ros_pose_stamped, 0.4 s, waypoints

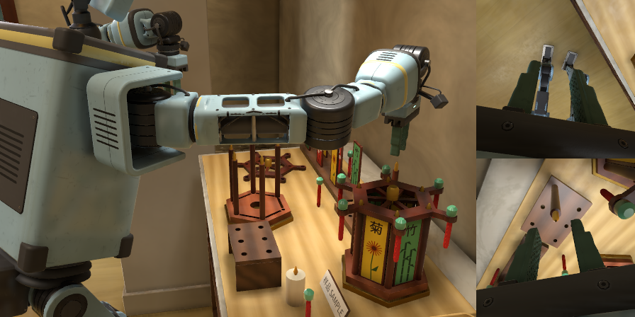R 552 -543 252, -1 0 -100, -100 -9 1, 34. L 430 131 305, -1 0 -100, 0 -100 0, 34. Base. Camera -462 -937 683, 68 61 -40, 66 -75 -3
right_pose: {position: {x: 0.5523, y: -0.5427, z: 0.2518}, orientation: {x: 0.738, y: -0.675, z: -0.004, w: 0.005}}
right_gripper: {position: 0.0339}
left_pose: {position: {x: 0.4300, y: 0.1313, z: 0.3046}, orientation: {x: -1.000, y: -0.001, z: 0.005, w: 0.000}}
left_gripper: {position: 0.0339}
base: {forward: 0.0000, left: 0.0000, turn_left: 0.000}

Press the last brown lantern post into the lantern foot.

right_pose: {position: {x: 0.5525, y: -0.5434, z: 0.2417}, orientation: {x: 0.740, y: -0.673, z: -0.001, w: 0.006}}
right_gripper: {position: 0.0347}
left_pose: {position: {x: 0.4297, y: 0.1315, z: 0.3046}, orientation: {x: -1.000, y: -0.001, z: 0.000, w: 0.000}}
base: {forward: 0.0001, left: 0.0001, turn_left: 0.000}
